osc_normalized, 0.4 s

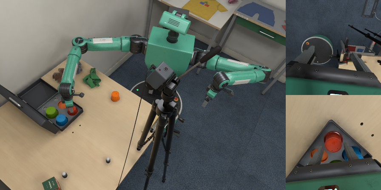R 589 -570 80, 0 0 -100, 89 46 0, 61. L 408 318 291, -1 0 -100, 89 -46 0, 110. Base. Camera 1308 -42 1418, -58 -4 -81, -22 97 11

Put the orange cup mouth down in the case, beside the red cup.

[0.005, 0.001, 0.043, 0.000, 0.000, 0.000, -0.12, 0.000, 0.000, 0.000, 0.000, 0.000, 0.000, -1.00, 0.000, 0.000, 0.000]
